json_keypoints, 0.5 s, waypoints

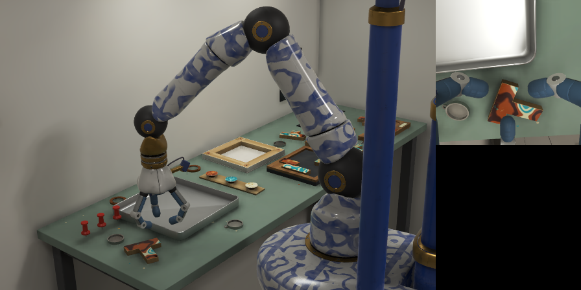R 466 121 54, -1 -1 -100, -74 67 0, 48, tips 0 -32 133, 27 16 132, -28 15 133. Base. Camera -424 1227 804, 51 -78 -37, -84 -53 -3
{"arm": {"points": [466.8, 122.0, 174.3, 490.6, 98.1, 54.3, 440.5, 143.6, 54.3], "thumb": [0.0, -31.9, 132.6], "index": [27.4, 15.5, 132.3], "middle": [-28.1, 15.3, 133.0]}, "base": [0.0, 0.0, 0.000]}

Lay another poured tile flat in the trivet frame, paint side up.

{"arm": {"points": [480.9, 169.3, 151.2, 509.3, 150.9, 31.2, 451.8, 187.0, 31.2], "thumb": [0.0, -32.0, 132.6], "index": [27.5, 15.6, 132.2], "middle": [-28.2, 15.4, 132.9]}, "base": [-0.1, -0.1, 0.000]}
